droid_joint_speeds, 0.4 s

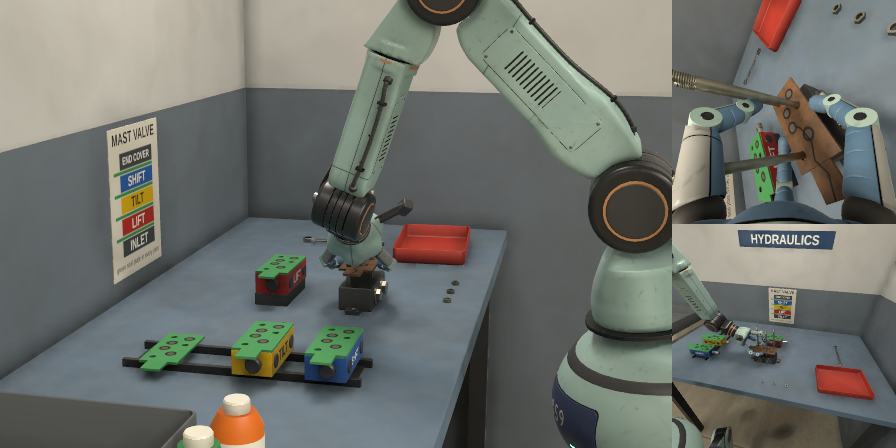R joints 26 27 125 -86 58 -21, 252 -386 92, -28 -84 -46, 15 43 -89, 61, tips 0 -36 147, 34 21 147, -34 21 147. Torso joints 199. Base. Camera 583 1232 505, -17 -96 -22, -98 17 0

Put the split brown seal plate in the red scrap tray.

[0.01, -0.08, 0.01, 0.04, 0.00, -0.08, 0.68, 0.000, 0.000, 0.000, -0.006, -0.004, -0.002, 0.007, -0.005, -0.003, 0.000, 0.000, 0.000, 0.000]
